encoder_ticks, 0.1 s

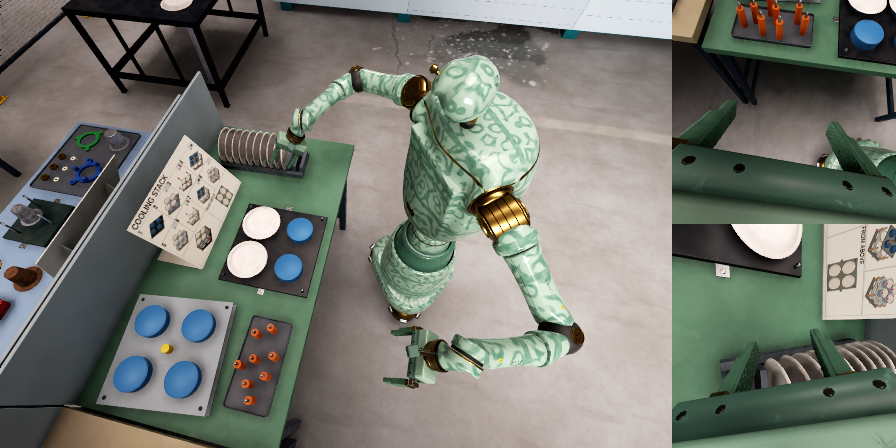R joints 48 65 -49 105 73 -69 -20, 549 -369 139, 56 7 -83, 81 -24 53, 62. L joints -21 64 42 120 108 -84 1, 420 446 240, 58 -27 -76, -53 -84 -11, 110. Torso joints 337. Base. Camera 574 502 1127, -13 -47 -87, -95 30 -2
2591,2792,1487,3246,2879,1257,1815,62,1804,2772,2524,3411,3274,1090,2061,110,337,0,0,2048

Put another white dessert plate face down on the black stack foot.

2654,2802,1483,3192,3039,1134,1815,62,1804,2772,2524,3411,3275,1090,2062,110,337,0,0,2048
